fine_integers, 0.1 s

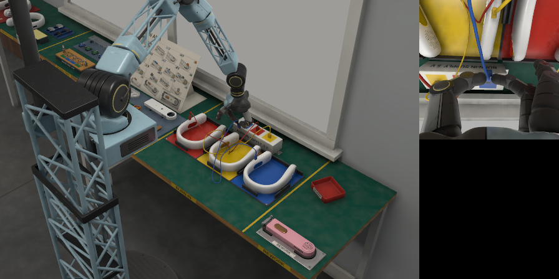R 757 52 85, 14 3 -99, -4 100 3, 9, tips 0 -18 158, 30 100 174, 0 14 160, -30 100 174. Base. Camera -637 -1230 1489, 54 57 -62, 73 -68 0
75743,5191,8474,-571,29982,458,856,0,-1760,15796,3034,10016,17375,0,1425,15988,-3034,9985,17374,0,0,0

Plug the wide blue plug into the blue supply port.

76733,5439,9249,-583,30724,261,0,0,-1447,15643,3034,9816,17476,0,926,15788,-3034,9954,17389,-8,0,5
